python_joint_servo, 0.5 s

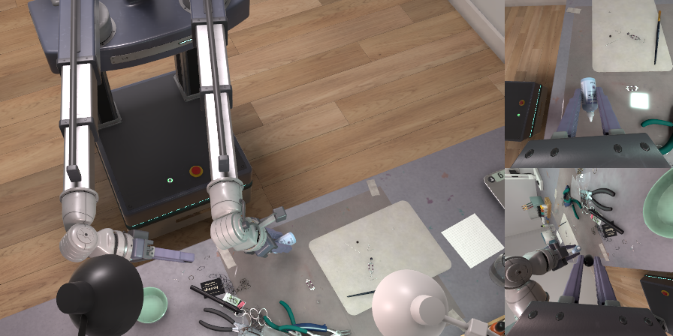R joints 15 153 145 57 -90 -160, 777 -165 116, 22 80 -55, -46 -41 -79, 19. L joints -18 190 215 -33 -104 -70, 801 62 54, -7 58 -81, 99 12 0, 28. Torso joints 509. Camera 1324 -284 1327, -49 24 -84, 41 91 3
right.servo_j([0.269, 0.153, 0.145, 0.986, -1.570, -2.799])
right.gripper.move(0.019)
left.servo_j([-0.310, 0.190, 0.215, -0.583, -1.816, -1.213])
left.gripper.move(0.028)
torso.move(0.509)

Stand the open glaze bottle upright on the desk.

right.servo_j([0.268, 0.153, 0.146, 0.980, -1.569, -2.798])
right.gripper.move(0.000)
left.servo_j([-0.309, 0.190, 0.214, -0.577, -1.812, -1.213])
left.gripper.move(0.022)
torso.move(0.566)
